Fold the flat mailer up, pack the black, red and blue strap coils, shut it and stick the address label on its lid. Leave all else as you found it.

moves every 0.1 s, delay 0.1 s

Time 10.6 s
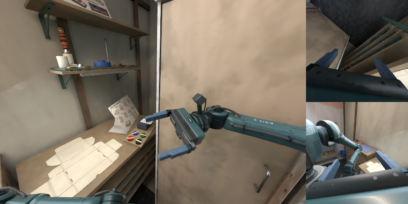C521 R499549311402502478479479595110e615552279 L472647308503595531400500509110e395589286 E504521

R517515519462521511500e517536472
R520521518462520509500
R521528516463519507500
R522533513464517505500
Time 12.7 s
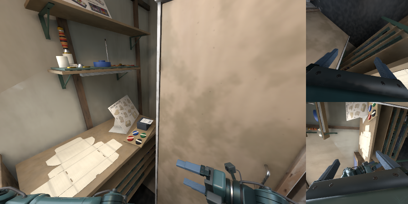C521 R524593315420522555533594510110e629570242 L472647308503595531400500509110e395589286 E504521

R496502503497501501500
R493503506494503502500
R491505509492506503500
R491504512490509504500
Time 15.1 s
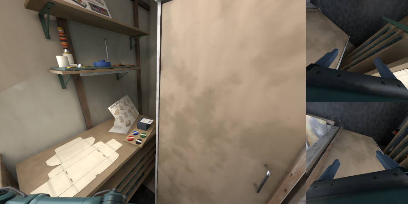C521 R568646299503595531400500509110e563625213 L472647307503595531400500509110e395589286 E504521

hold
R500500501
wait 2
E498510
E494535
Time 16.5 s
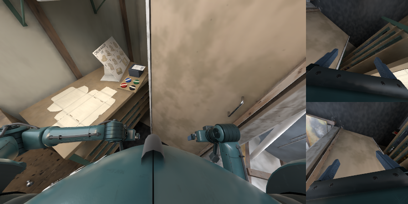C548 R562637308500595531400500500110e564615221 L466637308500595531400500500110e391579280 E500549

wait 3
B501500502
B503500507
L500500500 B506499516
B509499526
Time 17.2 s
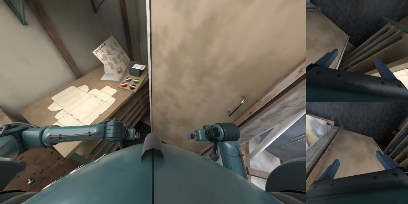C549 R562637308500595531400500500110e564615222 L466637308500595531400500500110e390579280 E500549

L500500500 B513498536
B516498545
B519498553
B522498559
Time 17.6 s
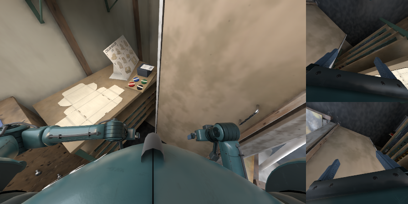C549 R562637308500595531400500500110e564615224 L465637308500595531400500500110e389579279 E500549

B524498566
B526498571
B528498577
B529498580
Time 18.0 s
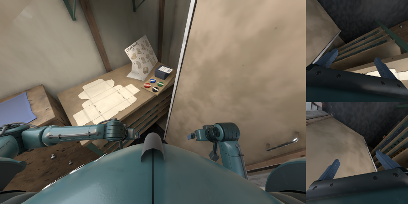C549 R562637308500595531400500500110e564615225 L465637308500595531400500500110e389579279 E500549

B530498582
B531497584
B531497585
B530498583
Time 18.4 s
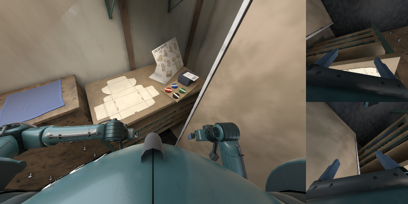C549 R562637308500595531400500500110e565615225 L466637308500595531400500500110e389579278 E500549

B530498581
B529498578
B527498574
B525498570
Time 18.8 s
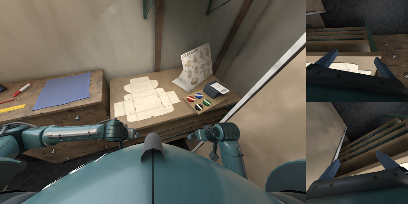C549 R562637307500595531400500500110e564615224 L465637308500595531400500500110e389579279 E500549

B523498564
B521498558
B518498549
B515498541
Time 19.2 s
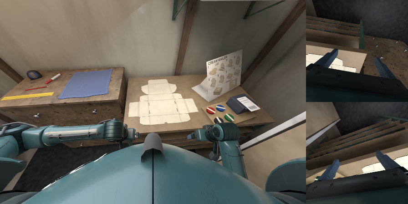C549 R562637307500595531400500500110e564615223 L466637308500595531400500500110e390579279 E500549

B512499533
B508499524
B505499514
hold
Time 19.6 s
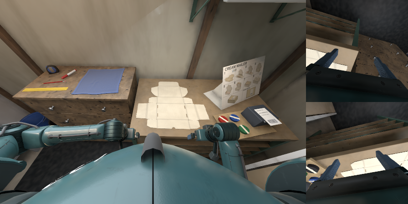C549 R562637307500595531400500500110e564615221 L466637308500595531400500500110e391579280 E500549

hold
B501499499
B503498500
B504497500
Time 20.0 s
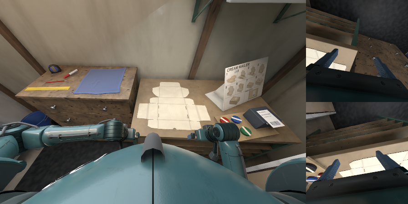C549 R562637308500595531400500500110e564615222 L466637308500595531400500500110e391579281 E500549

B504496500
B505496500
B506495500
B507495500
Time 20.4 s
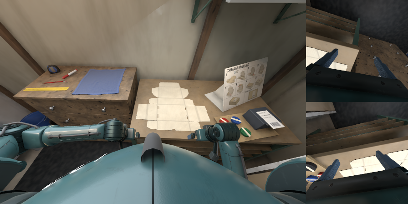C549 R562637308500595531400500500110e564615222 L466637308500595531400500500110e391579281 E500549

B507494500
B508494500
B508494500
B508494500
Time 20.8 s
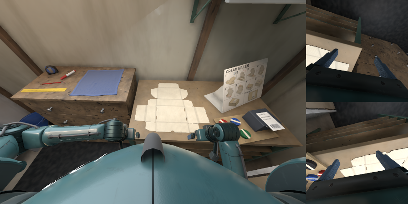C549 R562637308500595531400500500110e564615222 L466637308500595531400500500110e391579281 E500549

B508493500
B509493500
B509493500
B508493500
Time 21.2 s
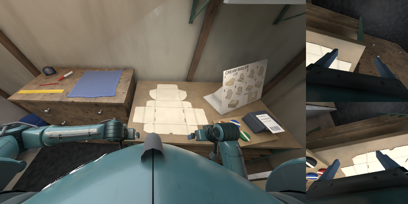C549 R562637308500595531400500500110e564615222 L465637308500595531400500500110e391579281 E500549

B507494500
B507494500
B507494500
B507495500
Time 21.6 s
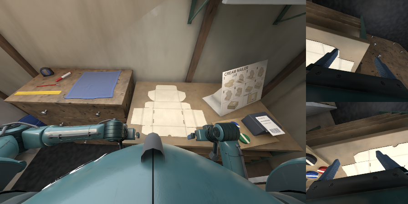C549 R562637308500595531400500500110e565615222 L466637308500595531400500500110e391579281 E500549

B506496500
B505496500
B504496500
B503497500
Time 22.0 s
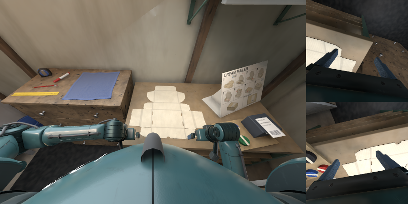C549 R562637308500595531400500500110e565615221 L466637308500595531400500500110e391579281 E500549

B502498500
B502499500
hold
hold
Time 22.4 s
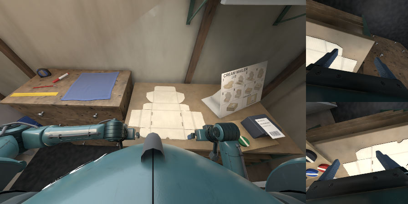C549 R562637308500595531400500500110e564615221 L466637308500595531400500500110e391579280 E500549

hold
hold
hold
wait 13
R502502502500500500460 L502502502500500500460
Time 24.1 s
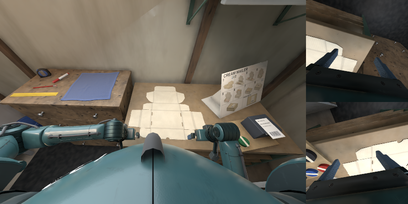C549 R562637308500595531400500500110e564615221 L466637308500595531400500500110e391579280 E500549

R503503504500501500460 L504504505500500500460
R504504505500501500460 L505505507500501500460
R505505506500501500460 L506506508500501500460
R506506506500501500460 L507506509500501500460
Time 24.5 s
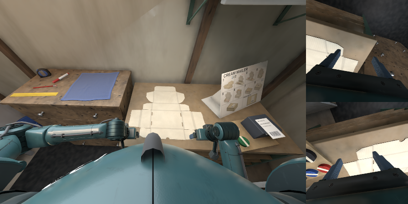C549 R563638309501595531400500501082e565615223 L467639310500595531400500501086e393580282 E500549

R506506507500501500460 L508507510500501500460
R506506507500501500460 L508508511500501500460
R506507508500501500460 L509509511500501500460
R506507508500501500460 L509508510500501500460
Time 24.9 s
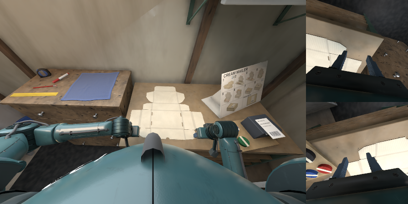C549 R566641312501595531400500503046e565616225 L470642314500595531400500502050e396582284 E500549

R506507507500501500460 L508508510500501500460
R505507505500500500467 L506508509500501499464
R503507504 L505508507
R502507502 L504508504
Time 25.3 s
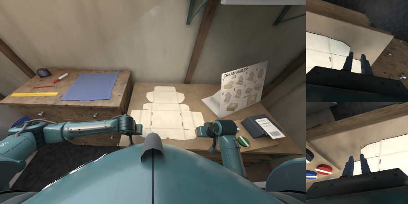C549 R568644315501595530400500503010e566616226 L474645318501595531400500504014e399584285 E500549

R501506501500501500500 L503508502
R501506500 L501507501
R500506500 L499507501
R500508500 L499508500
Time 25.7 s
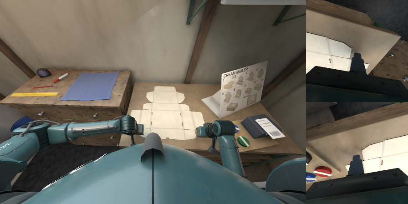C549 R568646315501595531400500504000e566616226 L475648319502595531400501504000e401585285 E500549

R499509500 L500509500
R500506499 L500506500
R500502499
L500502500
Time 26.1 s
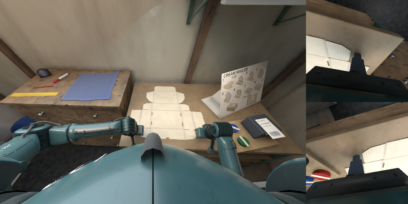C549 R568649315501595530400500504000e566615225 L475651319502595531400501504000e401586285 E500549

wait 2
R500502501
R500504501
R500503500
hold
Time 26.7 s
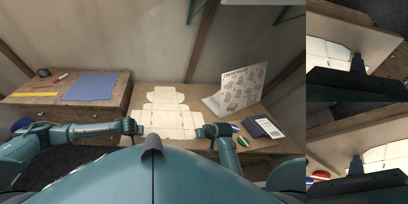C549 R568650316501595530400500504000e566615225 L475651319502595531400501504000e401586285 E500549

hold
hold
R500502500
R500504500
hold
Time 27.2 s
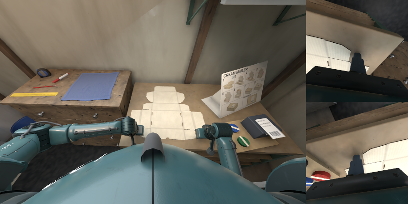C549 R568650315501595531400500504000e566615225 L475651319502595531400501504000e401586285 E500549

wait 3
R500503500
R500505500
hold
hold
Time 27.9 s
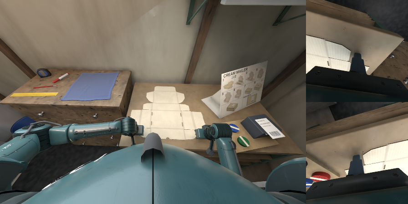C549 R569651316502595531400500504000e566615225 L475651320502595531400501504000e401586285 E500549

R493503504 L507501499
R488500507 L514500499e512502507
R488500507 L513500499
R496500503 L505500501
